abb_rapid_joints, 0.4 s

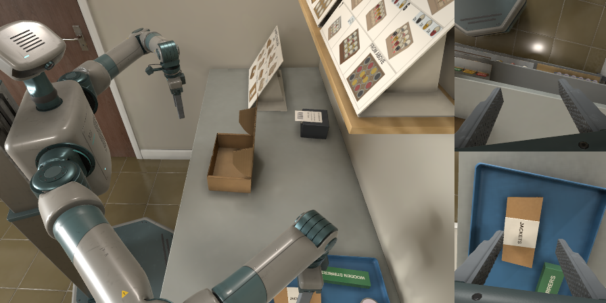R joints 88 69 -86 90 -91 92 -140, 583 -545 68, 0 -1 -100, 34 94 -1, 80. L joints 89 56 -74 137 -79 101 -99, 419 258 137, 0 0 -100, -1 100 0, 85. Torso joints 608. Base. Camera 352 -789 845, 18 70 -69, 95 -29 -5
T_ROB_R: MoveAbsJ [87.6,69.2,-85.9,89.6,-91.3,91.8,-139.8], vmax, fine, tool0;
T_ROB_R: g_MoveTo 79.9;
T_ROB_L: MoveAbsJ [88.8,56.4,-73.7,136.6,-79.3,100.9,-98.5], vmax, fine, tool0;
T_ROB_L: g_MoveTo 84.8;
Set_torso [608.4];
Set_base [0.0,0.0,0.0];

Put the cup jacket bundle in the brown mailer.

T_ROB_R: MoveAbsJ [83.4,70.0,-86.8,88.2,-92.6,86.9,-142.4], vmax, fine, tool0;
T_ROB_L: MoveAbsJ [88.7,56.5,-73.7,136.5,-79.3,100.9,-98.6], vmax, fine, tool0;
